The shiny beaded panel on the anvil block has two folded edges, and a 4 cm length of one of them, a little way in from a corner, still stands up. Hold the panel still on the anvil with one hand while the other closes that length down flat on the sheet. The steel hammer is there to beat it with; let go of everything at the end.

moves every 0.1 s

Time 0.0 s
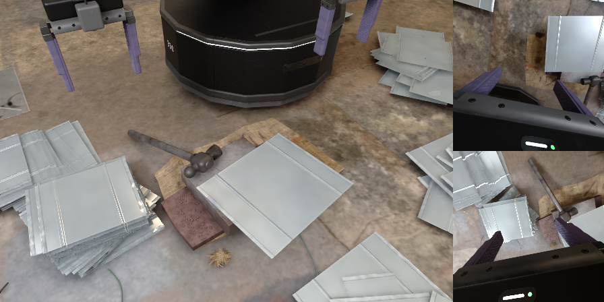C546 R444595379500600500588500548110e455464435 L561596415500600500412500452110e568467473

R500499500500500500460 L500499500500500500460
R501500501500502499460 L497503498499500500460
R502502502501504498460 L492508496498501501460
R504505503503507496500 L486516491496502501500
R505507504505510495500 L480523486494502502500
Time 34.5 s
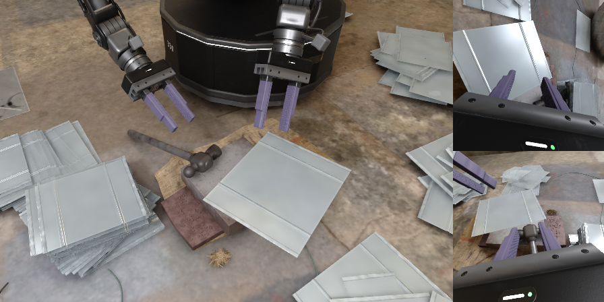C546 R477631392563550440434492425042e414520456 L524628383484581444412463471055e548499462

R501477500
R501488500
R500496500
hold
hold
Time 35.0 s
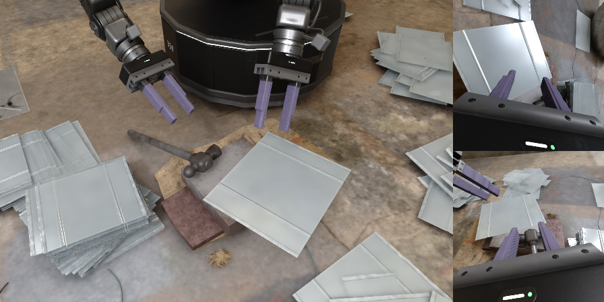C546 R477627392563550440435492425042e413514456 L524628383484581444412463471055e548499462

hold
hold
hold
hold
hold
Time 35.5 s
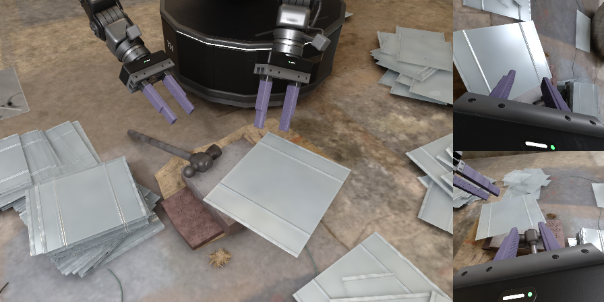C546 R477627392563549440435492425042e413515456 L524628383484581444412463471055e548499462

done
